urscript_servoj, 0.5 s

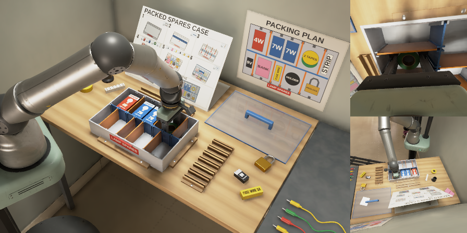R joints 40 51 40 107 -50 41 -83, 531 -90 19, 0 0 -100, -93 -36 0, 56. Torso joints 534. Base. Camera -4 -884 1016, 41 59 -70, 83 -56 1
servoj([0.7062, 0.8944, 0.6917, 1.8674, -0.8689, 0.7144, -1.4406])
rq_move(125)
set_torso([0.534])
set_base([0.000, 0.000, 0.0000])

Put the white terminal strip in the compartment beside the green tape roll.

servoj([0.7146, 0.8811, 0.7014, 1.8733, -0.8599, 0.7230, -1.4474])
rq_move(90)
